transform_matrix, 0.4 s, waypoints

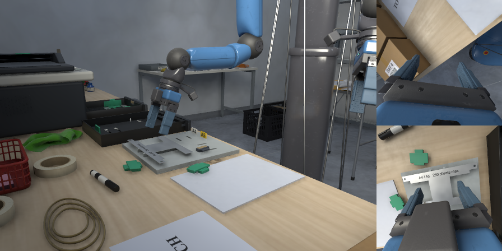R 404 -354 94, 34 -15 -93, -42 -91 -1, 88. L 386 198 224, 37 -2 -93, -91 -21 -36, 94. Base. Camera 1111 216 349, -81 -52 -27, -54 84 -1
right matrix: 0.838 -0.425 0.342 0.404 -0.395 -0.905 -0.155 -0.354 0.375 -0.005 -0.927 0.094; gripper: 0.088
left matrix: 0.192 -0.907 0.374 0.386 -0.977 -0.213 -0.016 0.198 0.095 -0.362 -0.927 0.224; gripper: 0.094
base: 0.000 0.000 0.000

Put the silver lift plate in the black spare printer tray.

right matrix: 0.841 -0.425 0.336 0.404 -0.398 -0.905 -0.149 -0.353 0.367 -0.008 -0.930 0.040
left matrix: 0.192 -0.908 0.373 0.386 -0.977 -0.214 -0.018 0.199 0.096 -0.361 -0.927 0.224
